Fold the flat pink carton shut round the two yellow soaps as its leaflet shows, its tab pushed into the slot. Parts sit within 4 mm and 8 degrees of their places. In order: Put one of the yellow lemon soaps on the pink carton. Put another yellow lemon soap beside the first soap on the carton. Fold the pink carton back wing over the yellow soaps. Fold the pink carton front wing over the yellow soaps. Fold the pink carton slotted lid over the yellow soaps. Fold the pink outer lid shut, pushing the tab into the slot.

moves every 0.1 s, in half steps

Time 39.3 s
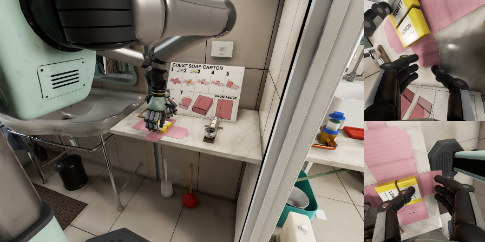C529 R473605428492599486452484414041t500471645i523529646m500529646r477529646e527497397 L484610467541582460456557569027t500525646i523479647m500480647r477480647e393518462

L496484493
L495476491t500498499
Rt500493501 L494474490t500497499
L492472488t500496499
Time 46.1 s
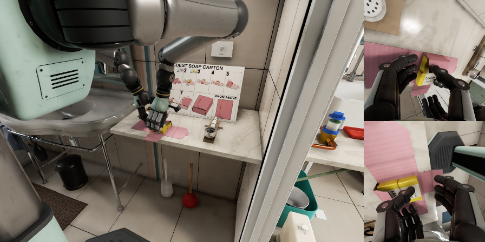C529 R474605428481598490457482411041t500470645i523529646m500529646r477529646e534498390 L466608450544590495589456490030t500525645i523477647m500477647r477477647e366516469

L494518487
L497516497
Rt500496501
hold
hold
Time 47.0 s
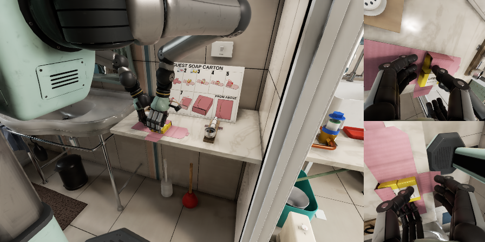C529 R475603425484598493458486410042t500469645i523528646m500529646r477529646e535496388 L465610449544589495589455490030t500525645i523477647m500477647r477477647e365518469

R512514440536498474500t500502499i500499500m500499500r500499500
R509526437541498470500t500504500i500496500m500496500r500496500
R501534449542498469500t500501500i500499500m500499500r500499500 L500506500
R494536468539496472500t500504499i500499500m500499500r500499500
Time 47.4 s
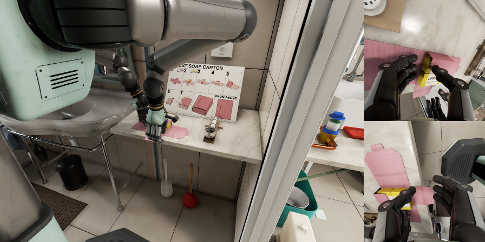C529 R477608414504598520459520411035t500473645i523526646m500526646r477526646e537501386 L466610449544589495589455490030t500524645i523477647m500477647r477477647e365518469

R490532482530498477500t500501500i500499500m500499500r500499500e455546552
R492524491520498486500t500504500i500496500m500496500r500496500e459534538
R498512504510498494500e482520513 Lt500498500
R505504509503500497500t500501500i500500501m500499500r500499500e503512495 Lt500498499
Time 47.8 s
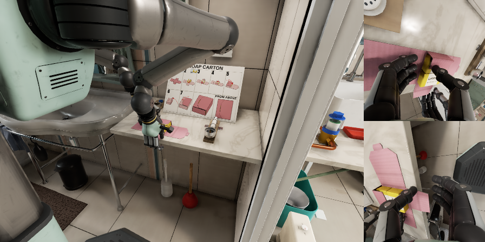C529 R476614412515592536464539415030t500476645i523523646m500523646r477523646e530509393 L465610449545589495589455490031t500525645i523477647m500477647r477477647e365519469

R505500509t500505499i500498500m500498500r500498500e509506489
Rt500501500i500498500
Rt500503499
Rt500499501
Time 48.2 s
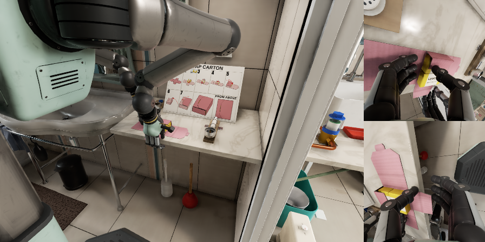C529 R477614413515592536464539415026t500478644i523522647m500522646r477522646e531509392 L466610449545589495589455489030t500525645i523477647m500477647r477477647e365518469

hold
R499496498
R500492500
R500480503
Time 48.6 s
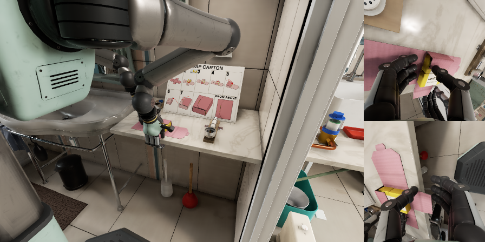C529 R477613414515592536464539415027t500477645i523521647m500521646r477522646e531509392 L466610449545589495589455490030t500525645i523477647m500477647r477477647e365518469

R502470506498498501500
R506466513492484507500 Lt500498500
R508466525489468515500r500498500
R510466536484454521500
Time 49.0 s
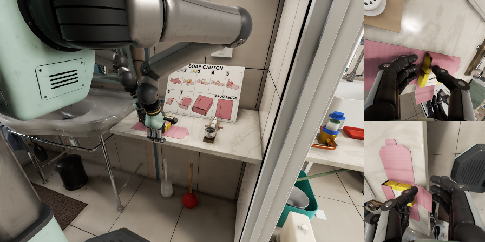C529 R478607417506594533472533410027t500477645i523521647m500521646r477523647e538502384 L466610449545589495589455490031t500525645i523477647m500477647r477477647e366518469

R512468548482446526500r500497500 Lt500497500
R510470555485446526500
R510478552487456522500r500497499
R509488548490468516500r500497499
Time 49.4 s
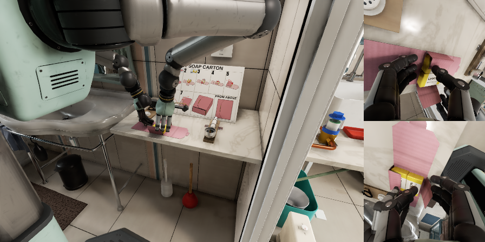C529 R480601427481596519503520402027t500477645i523521647m500521646r477522647e545496373 L466610449544589495589455490030t500524645i523477647m500477647r477477647e365518469

R511494543493478511500r500497499
R511498538497488505500r500497499
R512504535
R511510528e490500519
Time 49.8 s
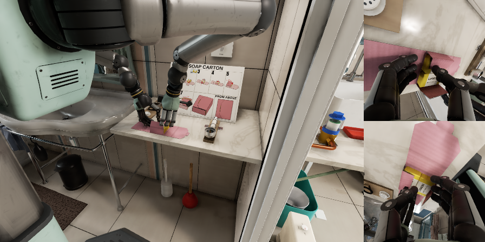C529 R482601435474596514513517402027t500477645i523521647m500521646r477521646e544495376 L466610449545589495589455490030t500525645i523477647m500477647r477477647e365518469

R507514520
R506518513
R504518507
R503514503
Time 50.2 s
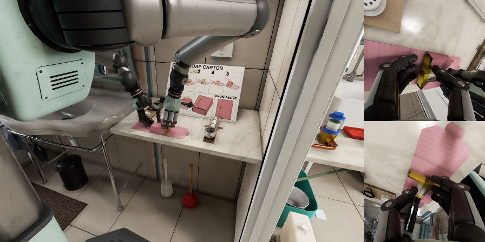C529 R484604438474596514513517402027t500477645i523521647m500521646r477520646e542496378 L466610449545589495589455490030t500525645i523477647m500477647r477477647e365518469

Rr500498500
hold
Rr500500501
Rr500501501
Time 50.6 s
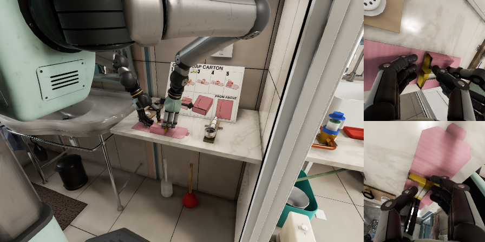C529 R484605439474596514512517402027t500477645i523521647m500521646r477518646e542497378 L466610449545589495589455490030t500525645i523477647m500477647r477477647e365518469

R499502498
R497506497r500502501
R497508497
R497508497r500503501
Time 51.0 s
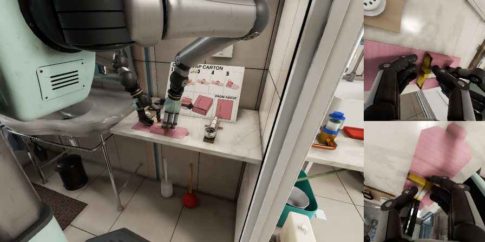C529 R484606438474596514512518402027t500477645i523521647m500521646r477518646e542498379 L466610449545589495589455490030t500525645i523477647m500477647r477477647e365518469

Rr500504501 L496498501
L491488502
Rr500505502 L476478502498506504500t500497500
R499506496r500505502 L455476499495514507500t500500501
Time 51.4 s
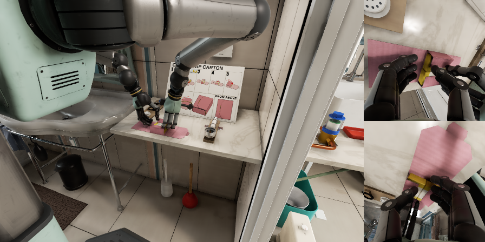C529 R484606439474595514512518402026t500478645i523521647m500521646r477518646e542498378 L463608449543590494589457488028t500523645i523477647m500477647r477477647e364517469

Rr500506502 L434480494494518508500t500502500
L418484484493522511500
Rr500507502 L418492484493522511500
Rt500500499 L433500492493522511500
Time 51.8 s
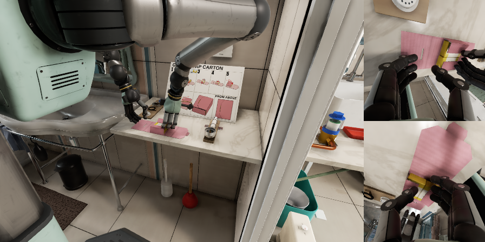C529 R484606438474595514512518402027t500478645i523521647m500521646r477518646e542498378 L448605447535592484590462477030t500524645i523477647m500477647r477477647e354512470

Rr500508502 L452512499495518510500e490488501
Rr500508503 L474520504497510505500e500498500
R499506496r500509503 L489518502e504506499
Rt500499500 Le506502500
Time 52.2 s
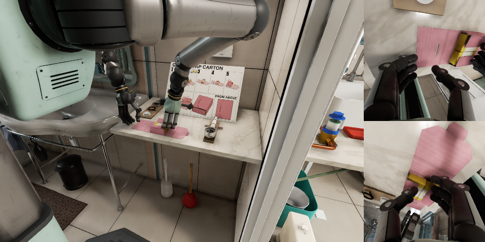C529 R484606439474595514512518402026t500478644i523521647m500521646r477519646e542497378 L440608447529593478589465470030t500525645i523477647m500477647r477477647e352511470

Rr500509503 L499500498501500502500
Rt500499501r500510503
Rt500501500i500499500m500499500r500503501
Rt500505499i500497499m500498499r500499500 L500500500
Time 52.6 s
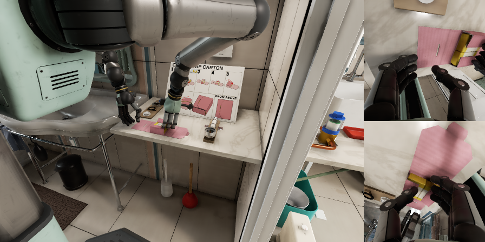C529 R484606439474595514512518402026t500477644i523521647m500521646r477519646e542498378 L440609447529593479589466470030t500525645i523477647m500477647r477477647e352510470

Rt500507498i500496499m500496499r500498500 L502504499
L503508497
Rt500503499m500498500 L503512497
Rt500500501i500501500r500502501 L502512499
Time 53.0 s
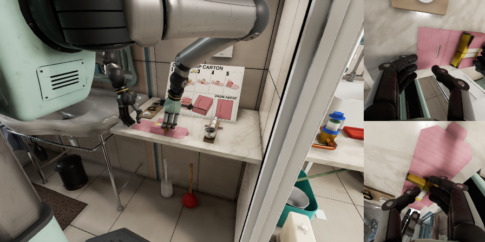C529 R483606438474596514513518402018t500483643i523518646m500518645r477516645e542498378 L441610447529593479589466470030t500525645i523477647m500477647r477477647e353511470

Rt500498501m500501500r500503501 L499510498
Rt500497502m500502501 L499506498
Ri500502501r500504502 Li500499500
Rt500497501
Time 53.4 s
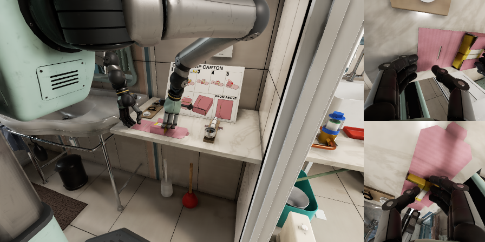C529 R483606438474596514512518402020t500482644i523519646m500519646r477516645e542498378 L441612447529594479589466470030t500525645i523478646m500477647r477477647e353512470

Rt500497501
Rt500497501m500501500 Li500498501
Rr500505502
Li500497501
